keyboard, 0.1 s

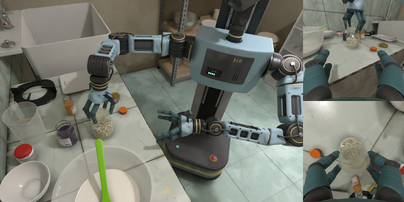R -181 614 543, -10 99 -9, -62 -14 -77, 61, tips 19 -38 131, 19 40 131, -19 39 131, -19 -37 131. L 64 662 527, -99 12 8, 8 0 100, 111, tips 19 64 131, 19 -64 131, -19 -64 131, -19 64 131. Camera 731, 3 70 71, 100 -4 0

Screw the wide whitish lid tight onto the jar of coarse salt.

R> f2 w1 i1 l1 x15
